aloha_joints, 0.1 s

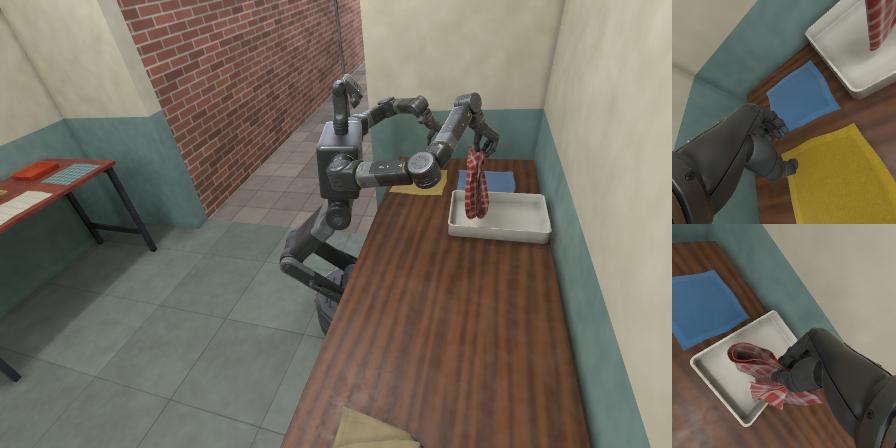R joints 105 25 -70 79 74 -97 43, 567 -100 314, -16 -3 -99, 98 14 -16, 0, tips 19 35 126, 22 51 126, 2 47 125, -12 44 119, -27 49 109. L joints 92 61 -70 125 71 -89 55, 439 230 203, -8 4 -100, -99 9 8, 43, tips 15 -18 124, 21 -76 126, 4 -76 126, -13 -76 122, -28 -78 109. Torso joints 250. Base. Camera 246 -1442 986, -17 80 -58, 98 12 -13
[1.603, 1.064, -1.226, 2.178, 1.234, -1.552, 0.968, 0.45, 0.015, -0.018, 0.124, 0.021, -0.076, 0.126, 0.004, -0.076, 0.126, -0.013, -0.076, 0.122, -0.028, -0.078, 0.109, 1.833, 0.428, -1.215, 1.372, 1.300, -1.685, 0.749, 0.00, 0.019, 0.035, 0.126, 0.022, 0.051, 0.126, 0.002, 0.047, 0.125, -0.012, 0.044, 0.119, -0.027, 0.049, 0.109, 0.250, 0.000, 0.000, 0.000]

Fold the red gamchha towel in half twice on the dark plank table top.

[1.603, 1.063, -1.226, 2.178, 1.234, -1.552, 0.968, 0.45, 0.015, -0.018, 0.124, 0.021, -0.076, 0.125, 0.004, -0.075, 0.126, -0.013, -0.076, 0.122, -0.028, -0.077, 0.109, 1.854, 0.458, -1.167, 1.410, 1.358, -1.704, 0.659, 0.00, 0.020, 0.076, 0.106, 0.019, 0.029, 0.115, 0.005, 0.037, 0.119, -0.011, 0.043, 0.119, -0.027, 0.050, 0.109, 0.251, 0.000, 0.000, 0.000]
